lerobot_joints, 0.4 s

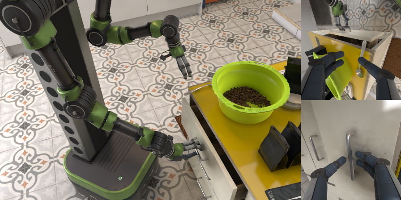R joints -17 3 57 22 -37 -43, 531 6 85, 65 66 -37, 27 26 93, 22, tips 0 -20 145, 12 19 147, -12 19 147. L joints 14 -26 132 -4 -97 -59, 381 229 304, 57 -38 -73, -45 61 -66, 33, tips 0 26 145, 12 -24 146, -12 -24 146. Torso joints 559. Camera 751 -702 1173, -37 59 -71, 88 46 -7
{"right_j1.pos": -16.9, "right_j2.pos": 3.3, "right_j3.pos": 56.8, "right_j4.pos": 21.9, "right_j5.pos": -37.0, "right_j6.pos": -43.0, "right_grip.pos": 18, "right_thumb_x.pos": 0.0, "right_thumb_y.pos": -20.1, "right_thumb_z.pos": 145.4, "right_index_x.pos": 11.5, "right_index_y.pos": 19.1, "right_index_z.pos": 146.6, "right_middle_x.pos": -11.5, "right_middle_y.pos": 19.1, "right_middle_z.pos": 146.6, "left_j1.pos": 13.6, "left_j2.pos": -25.7, "left_j3.pos": 132.1, "left_j4.pos": -3.6, "left_j5.pos": -96.7, "left_j6.pos": -59.3, "left_grip.pos": 26, "left_thumb_x.pos": 0.0, "left_thumb_y.pos": 25.9, "left_thumb_z.pos": 145.2, "left_index_x.pos": 11.5, "left_index_y.pos": -24.4, "left_index_z.pos": 146.1, "left_middle_x.pos": -11.5, "left_middle_y.pos": -24.4, "left_middle_z.pos": 146.1, "t1.pos": 558.9}

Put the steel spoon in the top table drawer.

{"right_j1.pos": -17.1, "right_j2.pos": 3.9, "right_j3.pos": 55.8, "right_j4.pos": 21.8, "right_j5.pos": -36.8, "right_j6.pos": -42.8, "right_grip.pos": 11, "right_thumb_x.pos": 0.0, "right_thumb_y.pos": -15.3, "right_thumb_z.pos": 145.5, "right_index_x.pos": 11.5, "right_index_y.pos": 15.2, "right_index_z.pos": 146.5, "right_middle_x.pos": -11.5, "right_middle_y.pos": 15.2, "right_middle_z.pos": 146.5, "left_j1.pos": 13.7, "left_j2.pos": -25.7, "left_j3.pos": 132.0, "left_j4.pos": -3.6, "left_j5.pos": -96.6, "left_j6.pos": -59.3, "left_grip.pos": 26, "left_thumb_x.pos": 0.0, "left_thumb_y.pos": 26.2, "left_thumb_z.pos": 145.2, "left_index_x.pos": 11.5, "left_index_y.pos": -24.8, "left_index_z.pos": 146.2, "left_middle_x.pos": -11.5, "left_middle_y.pos": -24.8, "left_middle_z.pos": 146.2, "t1.pos": 558.9}
